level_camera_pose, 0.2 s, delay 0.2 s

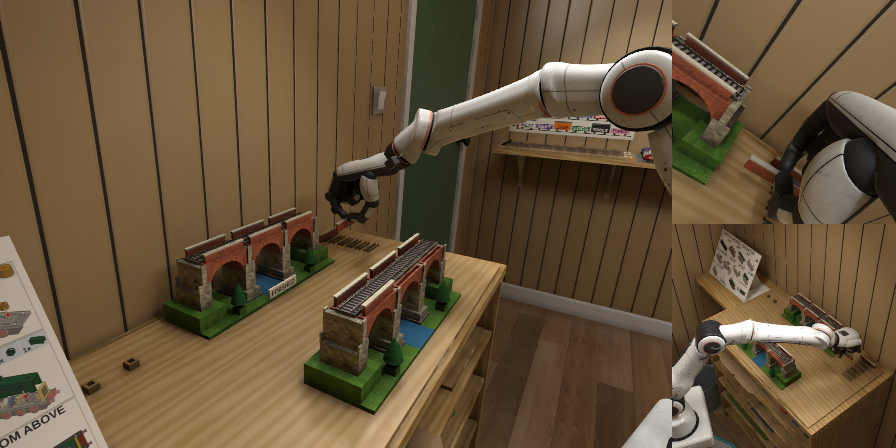R 34 322 1001, -16 98 12, -83 -20 53, 0, tips 24 56 155, 26 77 157, 9 62 95, -14 57 85, -30 58 77. Base. Camera 417, 1 32 95, 100 -2 0
R508581500484598512417480553000t500500500i500500500m500500500r500500500l500500500 B500500500

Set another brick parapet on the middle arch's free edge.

R515573474488599512416484552000t501508496i501493496m500502494r499502496l500502496
